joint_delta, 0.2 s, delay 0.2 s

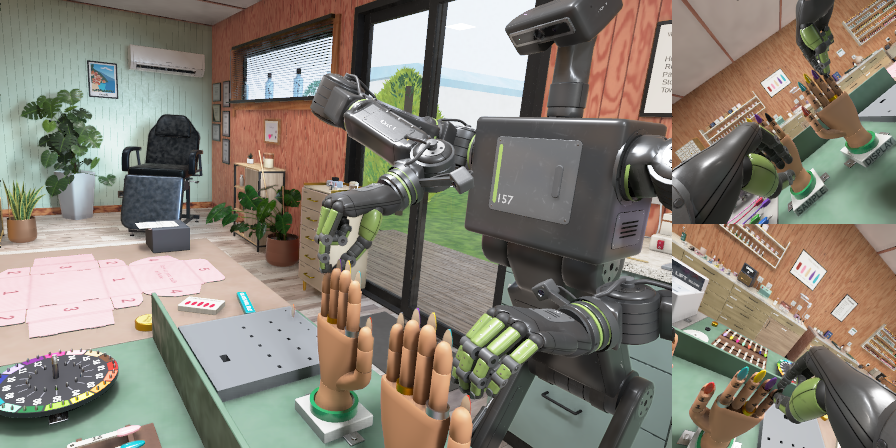R joints 108 16 -111 113 42 -88 118, 521 -17 1033, 39 0 -92, 90 -19 38, 0, tips 15 37 123, 17 57 125, 6 44 64, -10 43 56, -22 42 51. L joints 37 68 -72 135 -29 -49 93, 452 177 940, 63 -19 -75, -72 21 -66, 8, tips 15 -36 124, 21 -58 125, 4 -58 125, -12 -58 122, -28 -60 109. Torso joints 425. Camera 858 461 1218, -57 -80 -21, -82 57 6

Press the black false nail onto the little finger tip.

R501501501503500499500512t500489501i498511500m500499508r500498504l501498508 L499500500501499500500509t500507500i500494500m500494500r500493500l500493500
